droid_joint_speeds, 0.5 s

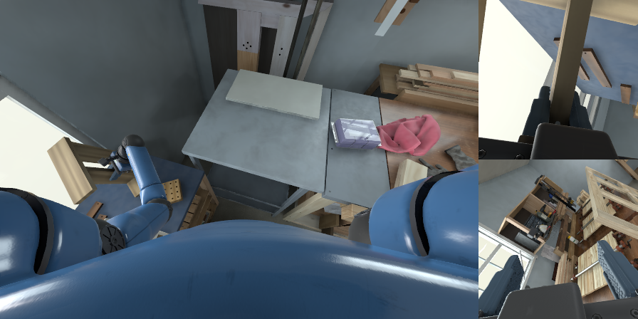R joints 72 60 125 -24 -96 41, 170 -759 1671, -9 -100 -1, -72 7 -69, 94. L joints 27 17 83 -53 -97 -84, 405 583 1044, -37 70 -61, -79 -59 -19, 22. Torso joints 835. Base. Head -2 62. Camera 96 -1 1742, 47 -2 -88, -4 -100 0

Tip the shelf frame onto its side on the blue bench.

[0.00, 0.00, 0.00, 0.00, 0.00, 0.00, 0.00, 0.22, 0.24, -0.10, 0.59, 0.06, 0.19, 1.00, 0.000, 0.000, 0.000, 0.000, 0.00, 0.00]
